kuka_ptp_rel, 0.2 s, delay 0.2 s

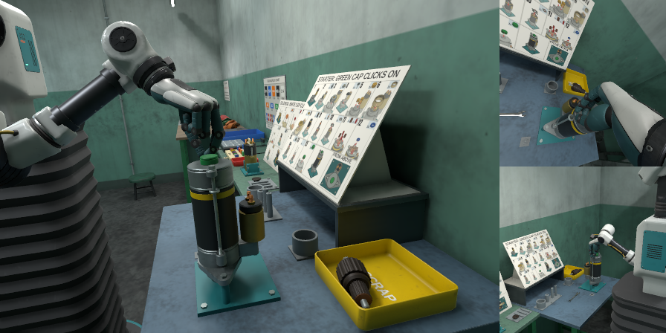R joints 15 31 112 12 -89 32, 487 -406 251, 7 -3 -100, 90 -43 7, 0, tips 15 39 124, 24 54 125, 6 54 125, -10 41 57, -21 40 52. Torso joints 445. Base. Camera 461 -973 361, 18 95 -25, 98 -20 -7

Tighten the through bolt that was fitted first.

PTP_REL {A1 5.78, A2 -5.72, A3 -8.84, A4 -13.63, A5 -6.68, A6 14.87}
